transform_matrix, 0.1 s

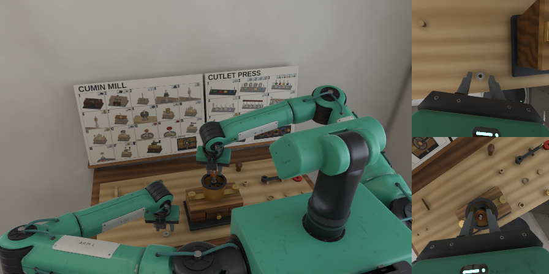R 548 71 210, 31 -14 -94, -41 -91 0, 29. L 480 272 50, 24 -8 -97, -30 -95 0, 40. Camera -290 343 932, 80 -23 -55, -27 -96 0
right matrix: 0.854 -0.415 0.314 0.548 -0.390 -0.910 -0.140 0.071 0.344 -0.003 -0.939 0.210; gripper: 0.029
left matrix: 0.923 -0.303 0.236 0.480 -0.293 -0.953 -0.076 0.272 0.248 0.001 -0.969 0.050; gripper: 0.040

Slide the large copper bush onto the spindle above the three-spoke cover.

right matrix: 0.853 -0.415 0.316 0.547 -0.391 -0.910 -0.139 0.071 0.345 -0.004 -0.938 0.200; gripper: 0.000
left matrix: 0.923 -0.303 0.236 0.479 -0.294 -0.953 -0.076 0.272 0.248 0.001 -0.969 0.050
